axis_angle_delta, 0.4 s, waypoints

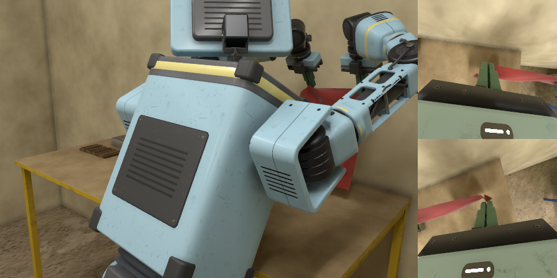R 603 -100 1196, 34 -1 -94, -1 -100 0, 2. L 618 98 1201, 57 -1 -82, 0 -100 1, 2. Base. Camera -606 -666 1366, 67 70 -26, 73 -69 1

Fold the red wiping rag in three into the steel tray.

right position: -0.1 0.0 0.1; rotation: -0.68 0.73 0.01 0.1; gripper: 0.0
left position: -0.1 0.1 0.1; rotation: 0.52 0.41 0.75 0.2; gripper: 0.0
base: 0.0 0.0 0.0
